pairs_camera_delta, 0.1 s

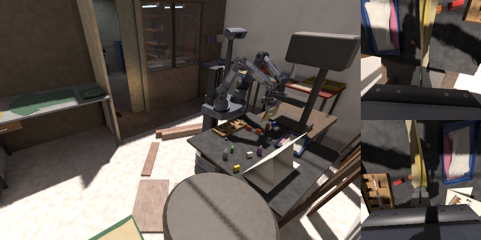R 739 -70 1544, 7 90 43, 64 29 -72, 2. L 882 -131 1645, 8 90 43, -64 -29 71, 2. Base. Camera 1759, 0 -86 -51

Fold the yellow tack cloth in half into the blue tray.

R: position x=+23 y=+27 z=-42 rotation rx=-1.9 ry=-0.1 rz=-1.9 grip=+2 | L: position x=+21 y=+26 z=-40 rotation rx=-1.9 ry=-0.1 rz=-1.9 grip=+3 | base forward=+0 left=+0 turn_left=+0.0
